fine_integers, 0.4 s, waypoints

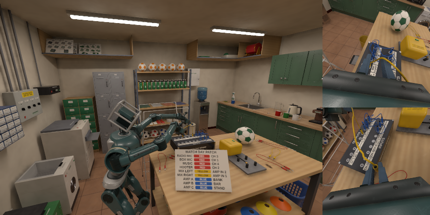R 540 264 273, 46 55 -70, 76 -65 -1, 12. L 671 555 281, 75 35 -56, 42 -91 0, 30. Base. Camera 390 -1006 862, -5 97 -23, 100 5 -1
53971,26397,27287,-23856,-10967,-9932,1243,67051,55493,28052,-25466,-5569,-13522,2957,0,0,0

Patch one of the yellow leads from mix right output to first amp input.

53942,26366,27310,-23855,-10966,-9940,0,65379,52070,39016,-26508,-3959,-13444,2964,6,3,-1
